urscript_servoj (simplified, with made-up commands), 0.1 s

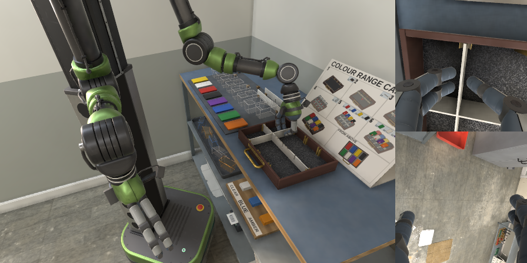R joints 47 -23 126 -2 -109 -13, 294 -427 174, 46 -31 -83, 69 -47 56, 126, tips 0 -75 146, 12 74 147, -12 74 147. L joints -1 12 71 27 -64 120, 552 185 46, -9 12 -99, 60 -79 -15, 15, tips 0 16 145, 12 -15 147, -12 -15 147. Torso joints 816. Base. Camera 513 -628 643, -31 73 -60, 94 33 -9
right: servoj([0.8159, -0.3978, 2.1989, -0.0267, -1.9049, -0.2270])
right: rq_move(0)
right: set_thumb([0.000, -0.075, 0.146])
right: set_index([0.012, 0.074, 0.147])
right: set_middle([-0.012, 0.074, 0.147])
left: servoj([-0.0159, 0.2022, 1.2434, 0.4688, -1.1231, 2.1008])
left: rq_move(225)
left: set_thumb([0.000, 0.016, 0.145])
left: set_index([0.012, -0.015, 0.147])
left: set_middle([-0.012, -0.015, 0.147])
set_torso([0.816])
set_base([0.000, 0.000, 0.0000])

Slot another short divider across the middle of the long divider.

left: servoj([-0.0167, 0.1933, 1.2872, 0.4613, -1.1540, 2.1188])
left: rq_move(224)
left: set_thumb([0.000, 0.017, 0.146])
left: set_index([0.012, -0.016, 0.146])
left: set_middle([-0.012, -0.016, 0.147])
set_base([0.000, 0.000, -0.0002])
